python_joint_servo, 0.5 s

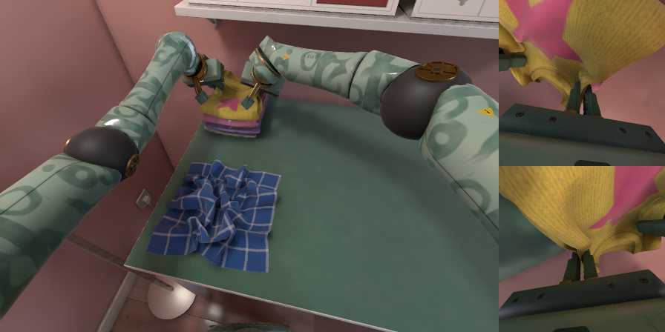R joints 102 1 -106 46 -126 56 -119, 768 -29 95, 66 8 -75, 19 94 27, 8. L joints 79 -1 -22 37 52 -73 27, 794 98 94, 58 -33 -74, 19 94 -27, 8. Torso joints 249. Base. Head 0 52. Camera 180 0 456, 62 0 -78, 0 -100 0
right.servo_j([1.777, 0.025, -1.843, 0.805, -2.200, 0.979, -2.076])
right.gripper.move(0.008)
left.servo_j([1.385, -0.014, -0.386, 0.650, 0.913, -1.276, 0.476])
left.gripper.move(0.008)
torso.move(0.249)
base.move(0.000, 0.000, 0.000)
head.move(-0.001, 0.901)

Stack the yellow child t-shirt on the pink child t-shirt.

right.servo_j([1.794, 0.020, -1.879, 0.803, -2.203, 1.026, -2.117])
right.gripper.move(0.049)
left.servo_j([1.404, -0.012, -0.416, 0.631, 0.870, -1.287, 0.478])
left.gripper.move(0.049)
